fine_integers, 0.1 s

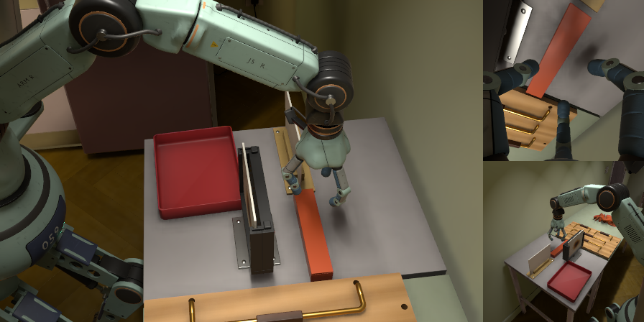R 572 133 125, 0 1 -100, 92 39 1, 66, tips 0 -41 147, 35 20 146, -35 21 146. Camera 669 -610 970, -22 66 -72, 96 29 -3
57197,13298,12516,-17349,-26144,-135,6581,0,-4094,14674,3544,2023,14650,-3546,2054,14631

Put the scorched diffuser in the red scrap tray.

57089,13243,17675,-17339,-26121,-96,5731,0,-3591,14674,3143,1827,14650,-3144,1852,14631
